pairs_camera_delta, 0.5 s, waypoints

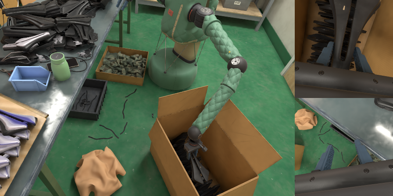R -202 -677 1505, -52 81 28, -68 -58 45, 50. L 297 388 1351, 3 84 55, -89 27 -36, 47. Camera 1506, 9 -67 -73

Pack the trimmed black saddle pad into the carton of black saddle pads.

R: position x=+0 y=+1 z=+0 | L: position x=-12 y=+21 z=+72 rotation rx=-0.1 ry=+0.1 rz=+0.0 grip=-10
